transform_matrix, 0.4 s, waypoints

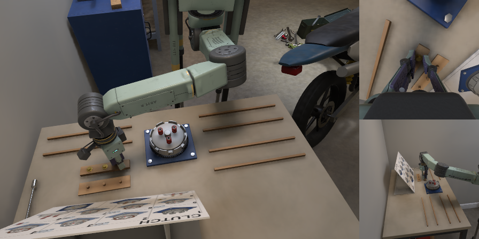R 726 -270 32, 0 0 -100, 74 67 0, 18. Base. Camera 1059 -29 661, -63 -7 -77, -7 100 -4
matrix: -0.673 0.740 -0.002 0.726 0.740 0.673 0.000 -0.270 0.002 -0.001 -1.000 0.032; gripper: 0.018
base: 0.000 0.000 0.000

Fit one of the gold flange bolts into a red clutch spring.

matrix: -0.674 0.739 -0.002 0.725 0.739 0.674 0.000 -0.270 0.001 -0.001 -1.000 0.032; gripper: 0.000
